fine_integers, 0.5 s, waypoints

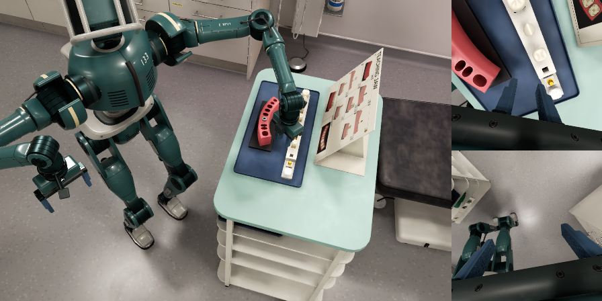R 297 -358 1113, 0 0 -100, 0 -100 0, 110. L 503 350 919, 0 0 -100, 99 -14 0, 32. Base. Camera 1002 -447 2122, -41 41 -81, 69 72 1
29686,-35837,111291,31403,3,6,11000,50348,35049,91863,23744,20543,-25,3171,0,0,0

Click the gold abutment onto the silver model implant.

29683,-35837,111264,31411,3,-4,11000,55775,33377,88638,15714,27258,-6,3171,23,-32,-6
